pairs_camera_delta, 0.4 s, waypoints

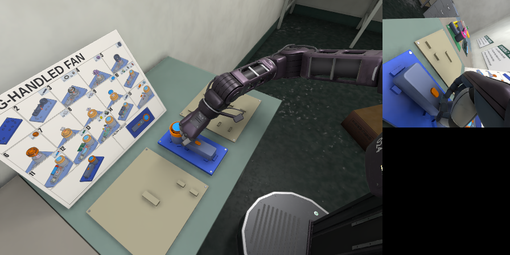R -7 36 630, -25 41 88, -66 59 -46, 5, tips 14 26 91, 15 49 92, 6 38 54, -8 36 48, -18 34 44. Base. Camera 561, -2 -61 -79

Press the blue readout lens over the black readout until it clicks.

position x=+0 y=+1 z=+1 rotation rx=+0.0 ry=+0.0 rz=+0.0 grip=-3 thumb thumb_x=+0 thumb_y=+1 thumb_z=-1 index index_x=+0 index_y=-2 index_z=-1 middle middle_x=+0 middle_y=+0 middle_z=+0 ring ring_x=+0 ring_y=+0 ring_z=+0 little little_x=+0 little_y=+0 little_z=+0
